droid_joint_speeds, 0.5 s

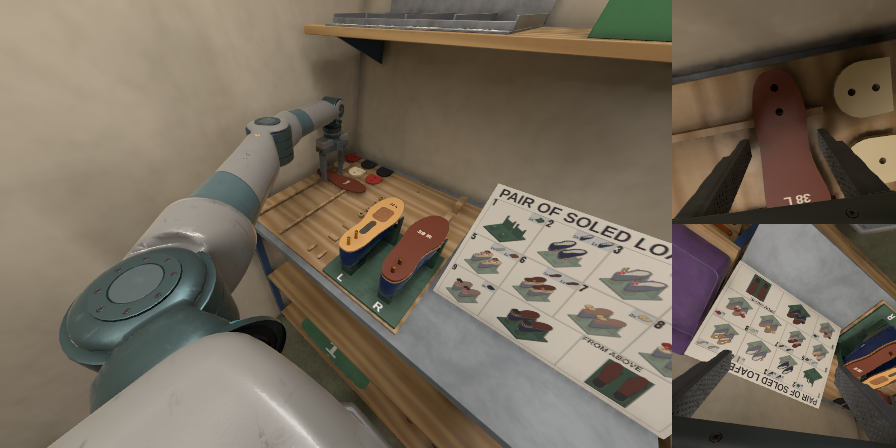R joints 119 59 -61 137 -67 95 -122, 414 -218 387, 48 26 -84, -47 88 0, 128. L joints 87 47 -90 34 90 -87 -105, 713 636 36, 0 0 -100, 100 -5 0, 82. Torso joints 662. Base. Camera 115 57 542, 53 49 -69, 68 -73 0

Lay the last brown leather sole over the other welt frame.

[0.00, 0.00, 0.00, 0.00, 0.01, 0.00, 0.00, 0.00, 0.09, 0.09, -0.04, 0.24, 0.01, -0.06, 0.25, 0.57, -0.002, 0.000, 0.000, 0.000]
